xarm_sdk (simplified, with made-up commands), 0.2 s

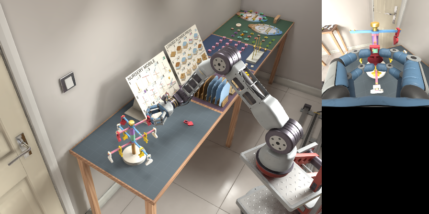R 707 -482 994, 95 18 -25, 18 -98 0, 15, tips 18 -16 131, 18 15 131, -18 9 128, -18 -9 128. Base. Camera 1164 559 2047, -34 -68 -64, -89 45 0
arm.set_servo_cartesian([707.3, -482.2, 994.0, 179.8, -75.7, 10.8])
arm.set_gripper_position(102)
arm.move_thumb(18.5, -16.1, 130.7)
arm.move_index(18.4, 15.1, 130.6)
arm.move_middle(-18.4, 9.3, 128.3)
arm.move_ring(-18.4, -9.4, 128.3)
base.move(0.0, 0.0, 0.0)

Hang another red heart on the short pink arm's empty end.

arm.set_servo_cartesian([724.0, -480.1, 993.5, 179.8, -75.7, 10.7])
arm.set_gripper_position(1)
arm.move_thumb(18.5, -12.3, 128.9)
arm.move_index(18.4, 9.2, 128.0)
arm.move_middle(-18.4, 10.1, 128.0)
arm.move_ring(-18.4, -9.7, 128.3)
base.move(-0.1, 0.1, 0.0)
